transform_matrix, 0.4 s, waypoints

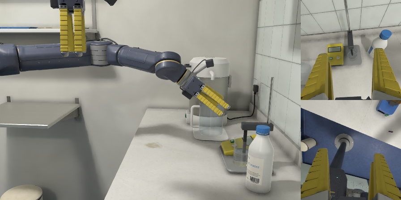R 429 -124 421, 0 0 -100, 5 -100 0, 110. L 889 93 225, 80 -15 -59, -19 -98 0, 110. Camera 540 -857 468, 10 97 -22, 100 -10 0
right matrix: 0.999 0.053 0.000 0.429 0.053 -0.999 -0.001 -0.124 0.000 0.001 -1.000 0.421; gripper: 0.110
left matrix: 0.576 -0.187 0.796 0.889 -0.112 -0.982 -0.150 0.093 0.810 -0.002 -0.587 0.225; gripper: 0.110

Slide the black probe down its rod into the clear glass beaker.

done
